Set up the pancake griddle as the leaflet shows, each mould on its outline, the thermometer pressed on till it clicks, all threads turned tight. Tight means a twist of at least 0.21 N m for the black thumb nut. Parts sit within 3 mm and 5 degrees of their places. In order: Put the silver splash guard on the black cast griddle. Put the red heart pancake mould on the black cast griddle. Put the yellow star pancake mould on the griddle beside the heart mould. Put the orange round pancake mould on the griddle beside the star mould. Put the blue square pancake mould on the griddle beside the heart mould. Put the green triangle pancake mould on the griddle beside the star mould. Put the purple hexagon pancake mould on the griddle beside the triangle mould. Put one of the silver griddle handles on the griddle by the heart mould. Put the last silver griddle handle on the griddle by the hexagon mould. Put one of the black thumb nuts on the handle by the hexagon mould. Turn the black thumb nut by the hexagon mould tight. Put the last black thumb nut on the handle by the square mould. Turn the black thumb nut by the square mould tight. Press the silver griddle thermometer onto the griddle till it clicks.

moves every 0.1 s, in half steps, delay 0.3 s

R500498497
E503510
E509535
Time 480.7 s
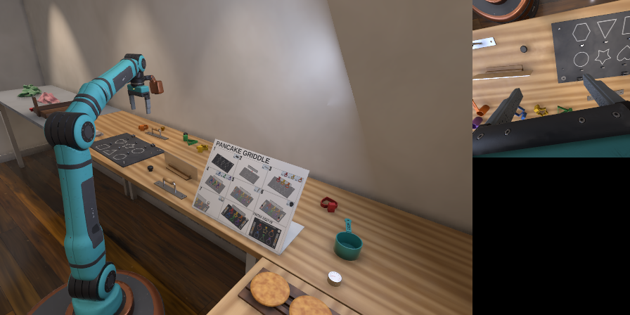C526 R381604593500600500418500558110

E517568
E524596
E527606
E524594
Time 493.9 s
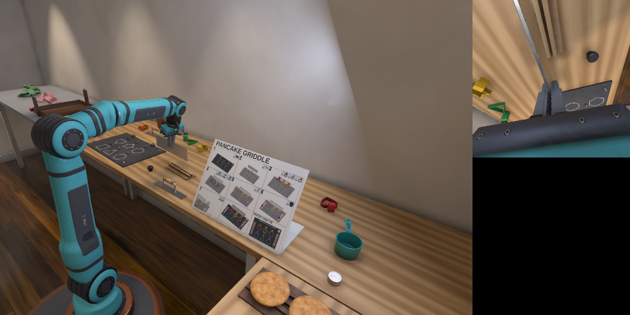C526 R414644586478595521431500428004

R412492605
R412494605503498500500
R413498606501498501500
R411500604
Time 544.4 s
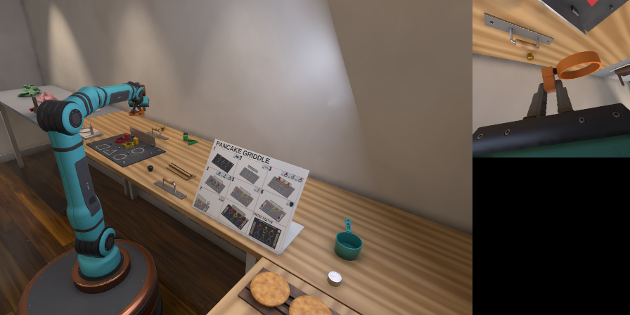C526 R357624668486566573402500480017

R520562409500450500500
R522580402500452500500
R525594400500452500500
R526600398499454502500
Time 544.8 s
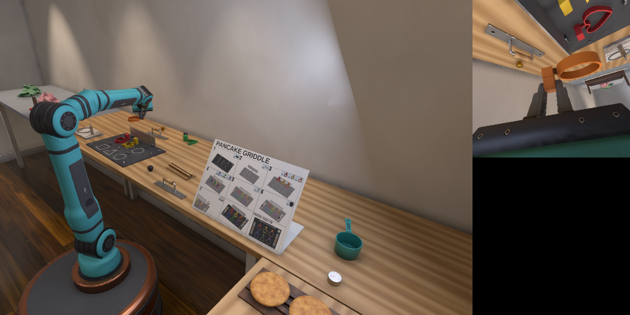C526 R360631655465566566412500453017

R523600408497458500500
R519594422497466500500
R511582447497476500500
R506566472
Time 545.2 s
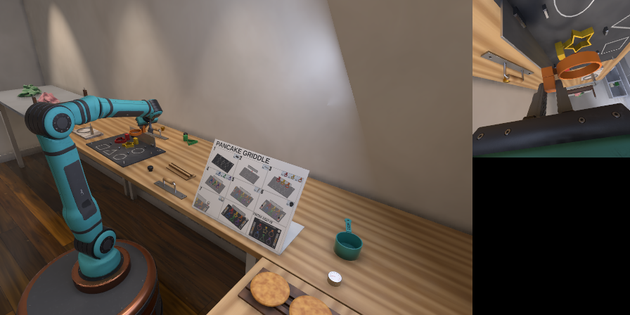C526 R364647639448565555427500431017

R502540487
R500518494
R500504497
hold
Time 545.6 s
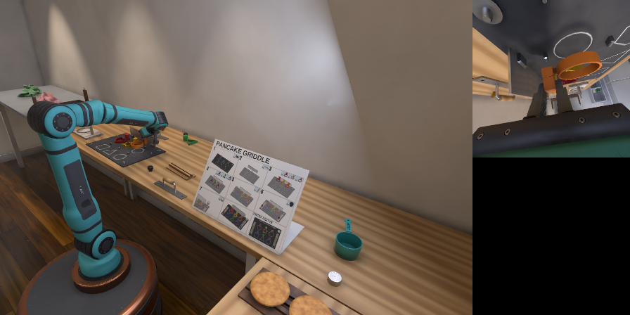C526 R366659632442565549435500424017

hold
hold
hold
hold
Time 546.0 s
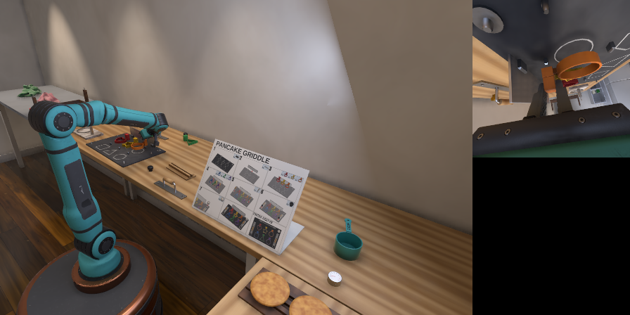C526 R366660632443566549435499424017

R499498498
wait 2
R499502498
R497506500500500497500
R497510500
R499514498
R499518498
R500520497
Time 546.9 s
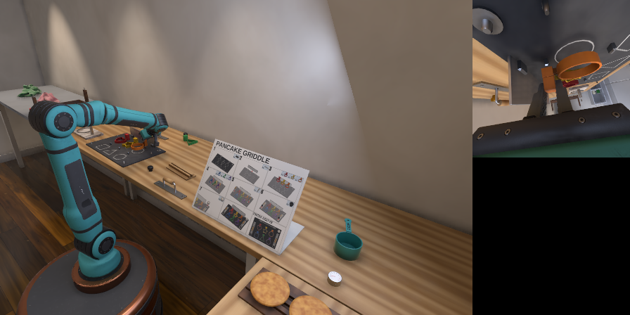C526 R365661632443566549435500424017

R499518498
R499512498
R499506498
hold
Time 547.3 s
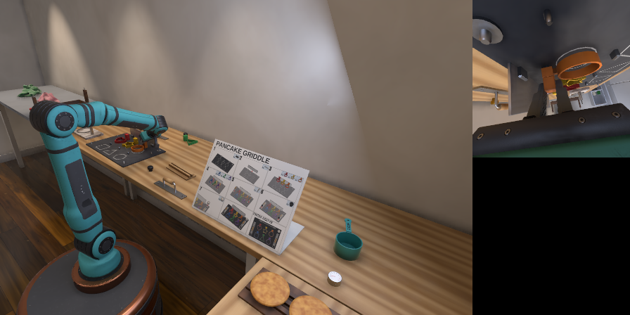C526 R365664632443566549435500424017

hold
R499500498500500500531
hold
hold
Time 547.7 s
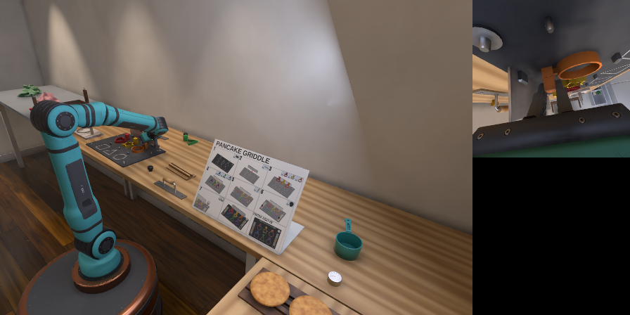C526 R365665632443566549435500424017

hold
R505484493
R512464487
R528444471
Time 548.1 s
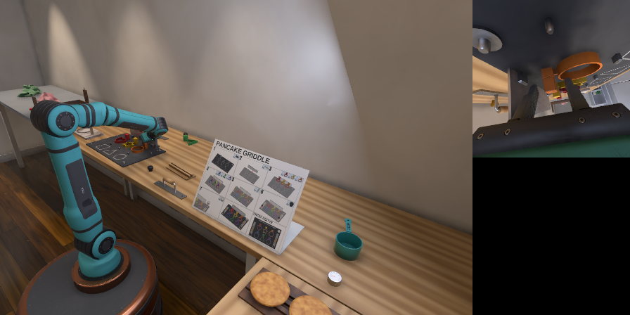C526 R365665632443566549435500424048

R549436453
R573446437500504500500
R596468436500512500500
R613490453500522500500
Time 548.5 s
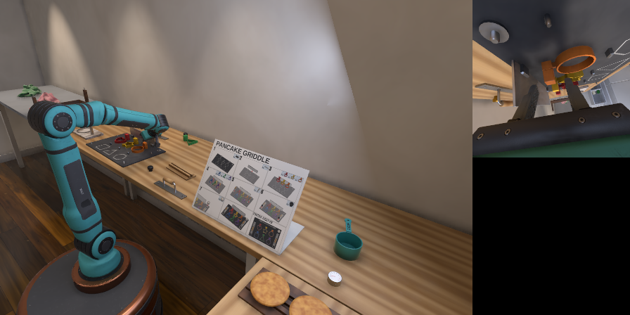C526 R369658629443566549435500424048

R621504479500532500500
R627506500499540499500
R632506512499546499500
R637502511500546497500
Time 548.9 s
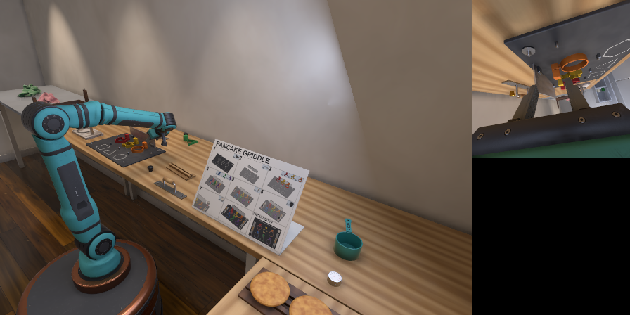C526 R387655620448566555427500431048

R640500506501544498500
R641496497501540498500
R642494491501538498500
R642492486501536498500
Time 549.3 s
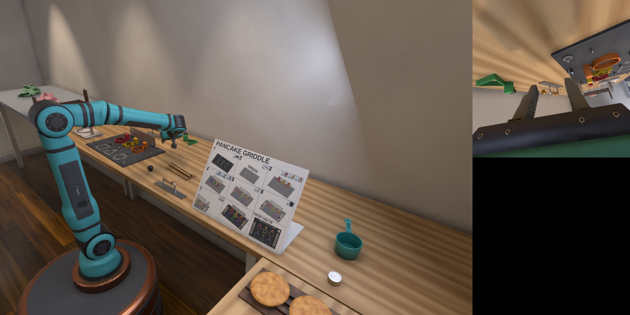C526 R410655622464566566412500452048

R642490481501534498500
R642490478500532500500
R641490478500530500500
R640490476500530500500
